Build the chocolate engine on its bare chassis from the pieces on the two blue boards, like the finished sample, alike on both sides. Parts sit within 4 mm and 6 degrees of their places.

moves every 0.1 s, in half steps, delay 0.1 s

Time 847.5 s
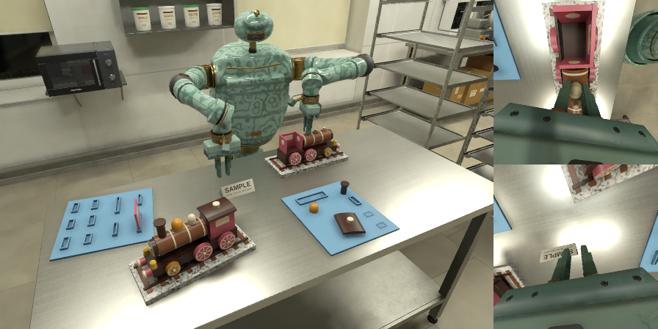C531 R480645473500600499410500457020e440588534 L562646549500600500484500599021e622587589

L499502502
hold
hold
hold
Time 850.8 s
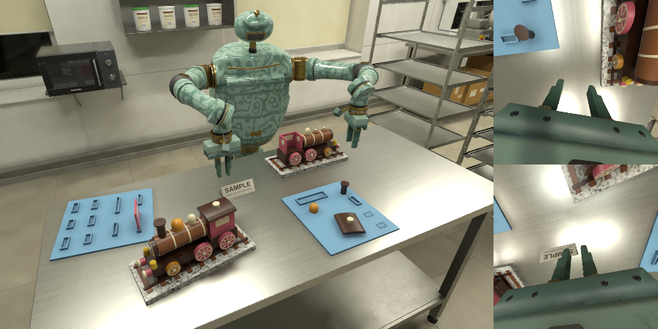C531 R480645473500600499410500457020e440588534 L602646525500600500492500600045e626595593

hold
L497498501
hold
L498498499
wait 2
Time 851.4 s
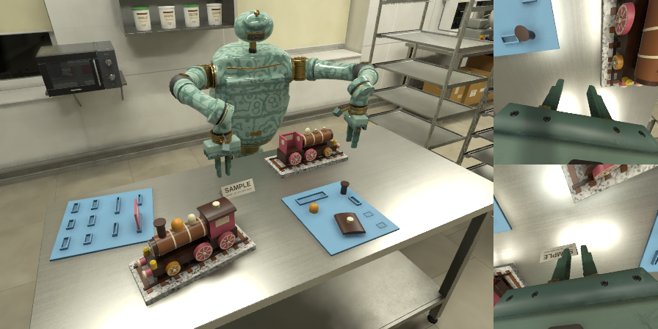C531 R480645473500600499410500457020e440588534 L602646524500600500492500600045e626595592

hold
B502496498
B505490494
B508483490
B512477487
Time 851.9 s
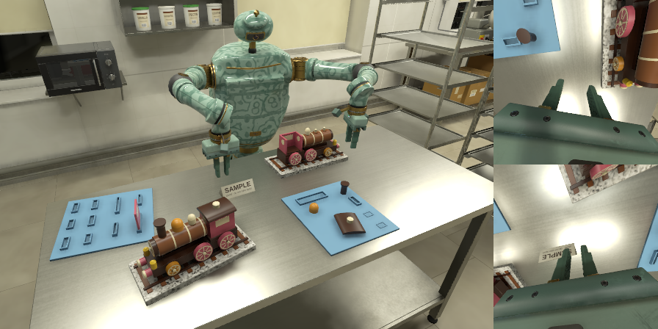C531 R476645471500600499409500458020e435588532 L599646521500600500493500600045e622595588

B514472485
B516468482
B517465480
B519462479
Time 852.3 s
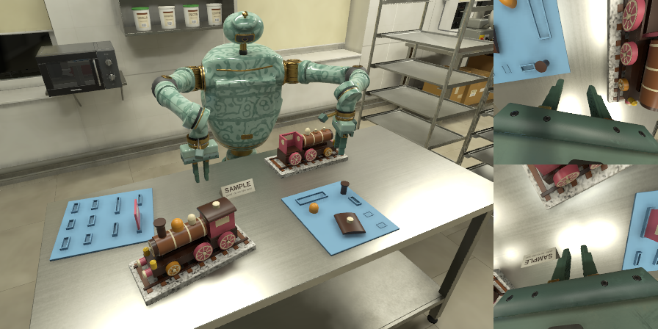C531 R457645464500600499407500462020e417588526 L581646508500600500498500600045e607595572

B519462479
B519462479
B517464480
B516467481
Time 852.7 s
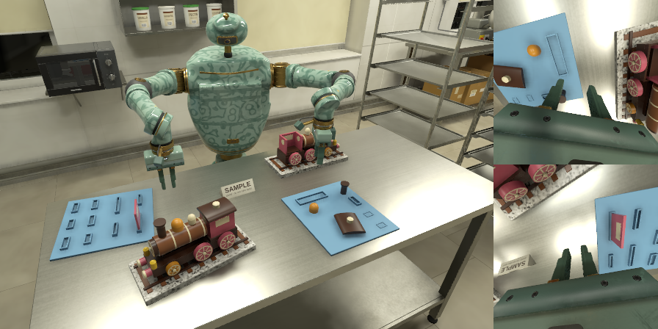C531 R431645455500600499405500468020e396588520 L558646491500600500504500600045e588595554

B514472484
B512477487
B509483490
B505489493
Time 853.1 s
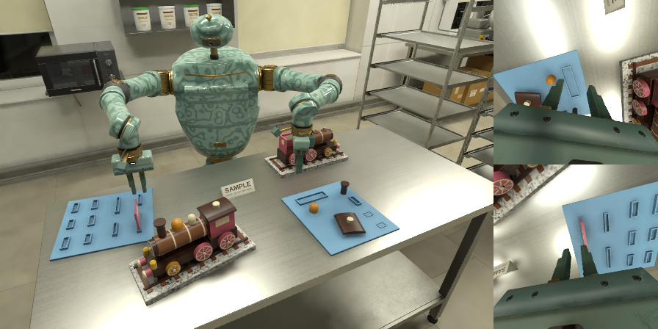C531 R412645450500600500404500472020e382588517 L541646480501600500509500600045e576595543

B502495497
hold
hold
hold
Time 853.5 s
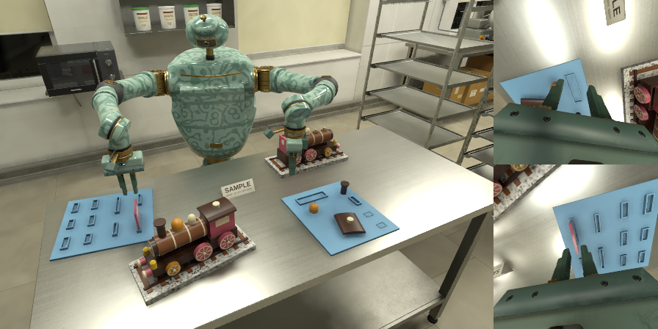C531 R409645450500600499404500473020e381588516 L538646479500600500509500600045e574595541

hold
hold
hold
R501510503 L506506496
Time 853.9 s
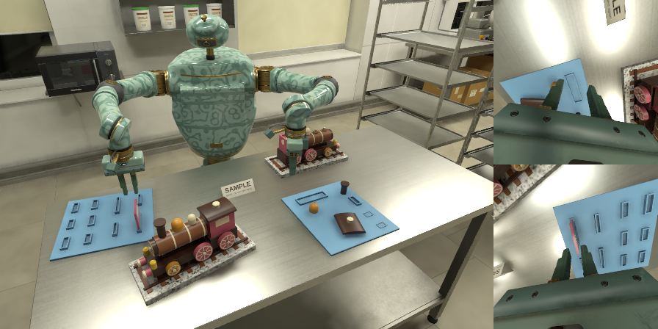C531 R409645450500600499404500473020e381588516 L538646479500600500510500600045e574595541

R501524503 L514516489
R502542501 L527530477
R502552501 L541544466
R504548502 L555558454
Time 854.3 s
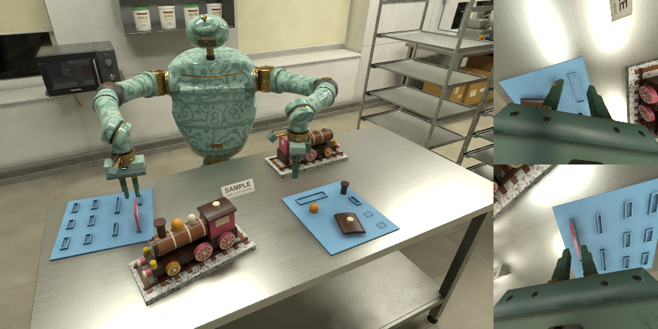C531 R410652450500600500404500473020e380593516 L542651475500600500510500600045e573599540

R502532501 L559566449
R500514500 L554564456
L542556464
L527544479
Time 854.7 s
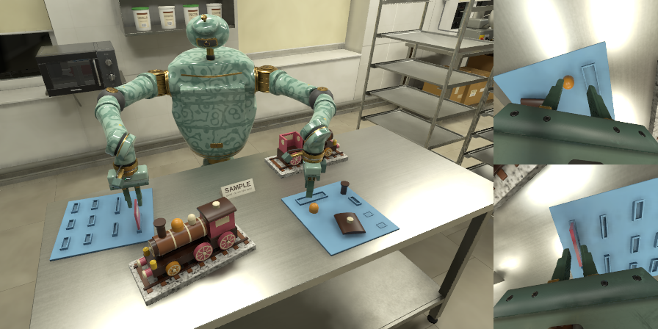C531 R410658449500600499404500473020e380595516 L554665466500600501510499600045e567607536

L513530490
L503514497
hold
hold
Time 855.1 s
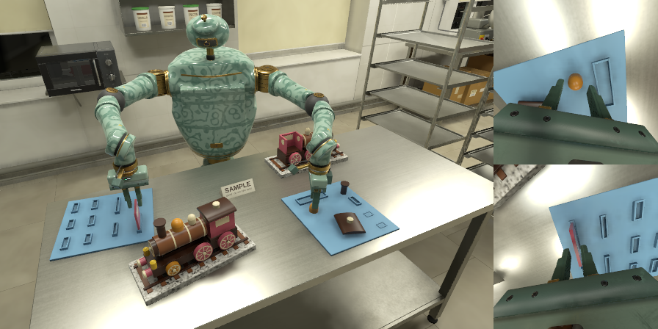C531 R410658450500600499404500473020e380595516 L557671463501600500510499600045e565609535

hold
R499508502 L501510503
R499518502501498498500 L499522502
R499528502 L500532500
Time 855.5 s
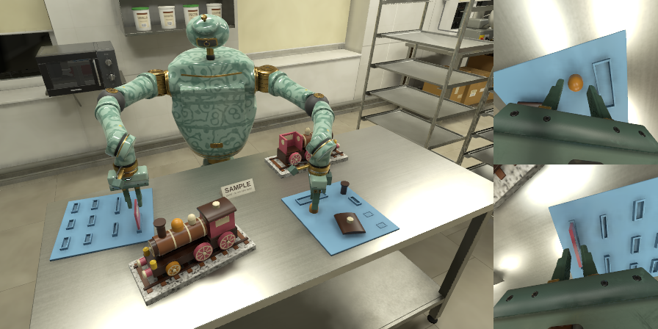C531 R410660450501600500404501473020e380596516 L557673464501600500510500600045e565610535

R500528500498500499500 L500532500
R501522503 L499524502
R499510502 L499514502
R499504502
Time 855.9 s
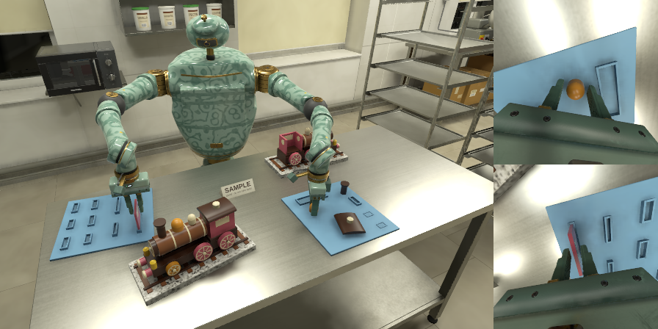C531 R410665450501600499404501473020e380599516 L557678464501600500510500600045e564613535

R500502500500500500480 L500502500500500500482
hold
hold
hold
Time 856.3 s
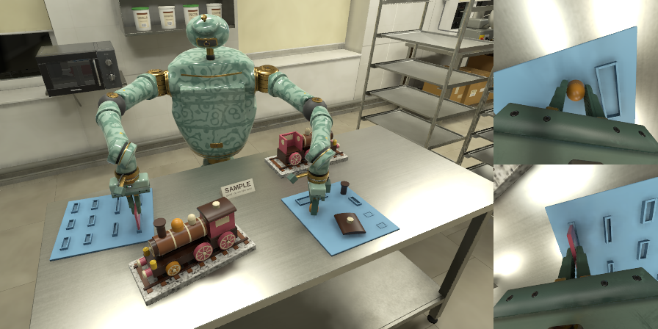C531 R410665450501600499404501473005e380599516 L557679464501600501510499600031e564613534

R499496502 L499498502
R499486502 L499488502
R501474503 L499472502
R503452503 L498450504
R507438505500504500500 L497434507
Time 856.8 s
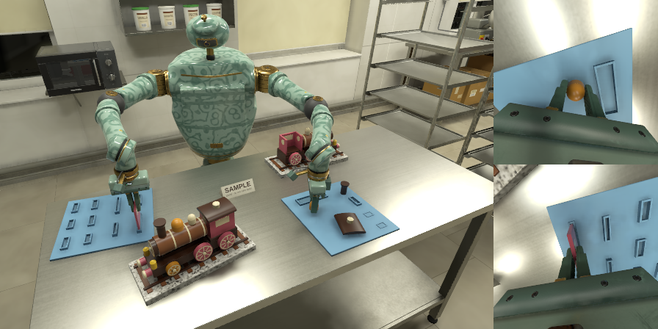C531 R410660450501600499404501473005e379596516 L556673464501600500510500600031e565611535

R521444518500516500500 L484434526e530460517
R541460531500528500500 L470442548
R562472547500540500500 L459448569
R581476559503552499500 L449448582
